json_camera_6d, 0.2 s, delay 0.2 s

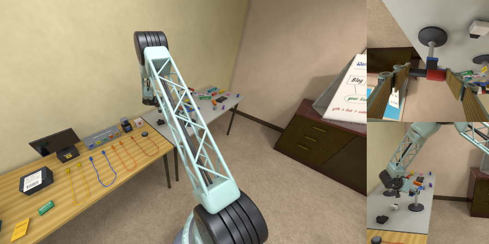R -18 -115 1155, 75 20 63, -45 -55 70, 95. Camera 812, 0 -79 -61
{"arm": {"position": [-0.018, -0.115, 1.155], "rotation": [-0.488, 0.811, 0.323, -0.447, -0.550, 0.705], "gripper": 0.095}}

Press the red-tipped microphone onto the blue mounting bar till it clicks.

{"arm": {"position": [-0.017, -0.111, 1.159], "rotation": [-0.495, 0.812, 0.309, -0.456, -0.545, 0.704], "gripper": 0.086}}
